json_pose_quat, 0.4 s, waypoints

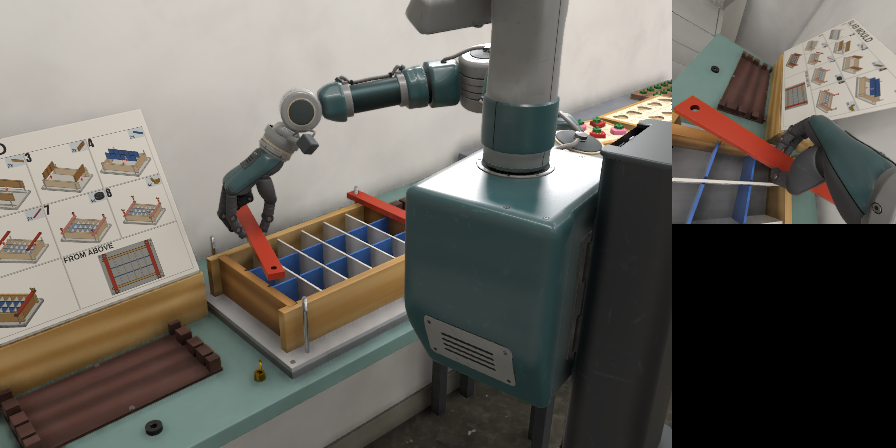R 574 -77 141, 1 0 -100, 50 87 0, 24, tips 15 25 124, 23 64 125, 6 64 125, -10 43 56, -22 42 51. Base. Camera -253 630 660, 60 -67 -43, -76 -65 -3
{"arm": {"position": [0.574, -0.077, 0.141], "rotation": [0.003, 0.259, 0.966, 0.000], "gripper": 0.024, "thumb": [0.015, 0.025, 0.124], "index": [0.023, 0.064, 0.125], "middle": [0.006, 0.064, 0.125], "ring": [-0.010, 0.043, 0.056], "little": [-0.022, 0.042, 0.051]}, "base": [0.000, 0.000, 0.000]}

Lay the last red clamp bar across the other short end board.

{"arm": {"position": [0.529, -0.037, 0.135], "rotation": [-0.003, 0.104, 0.995, 0.005], "gripper": 0.010, "thumb": [0.016, 0.034, 0.122], "index": [0.023, 0.059, 0.124], "middle": [0.006, 0.062, 0.124]}}
